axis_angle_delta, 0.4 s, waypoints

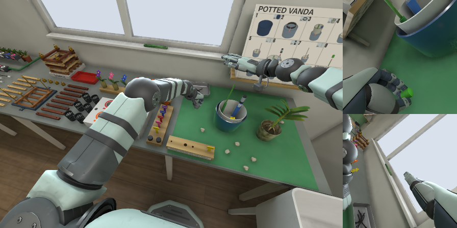R 681 -108 1087, 31 35 -89, 58 67 46, 25, tips 46 87 63, 23 122 80, 4 126 89, -15 121 82. L 669 12 863, 0 1 -100, -81 59 1, 6, tips 12 -32 104, 20 -53 105, 5 -47 104, -9 -34 50. Base. Head 15 51. Camera 130 18 1445, 60 16 -78, 25 -97 0

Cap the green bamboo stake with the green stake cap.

right position: 0.0 0.0 0.0; rotation: -0.83 -0.41 0.39 0.1; gripper: 2.5; index: 0.0 0.0 0.0; middle: 0.0 0.3 -0.4; ring: 0.0 0.0 0.0
left position: 0.0 0.0 0.3; rotation: -0.23 0.96 0.15 0.1; gripper: 0.0; thumb: 0.3 -0.9 -0.3; index: -0.2 0.9 -0.3; middle: 0.0 -0.1 0.0; ring: 0.0 -0.2 -0.3
base: 0.0 0.0 0.0
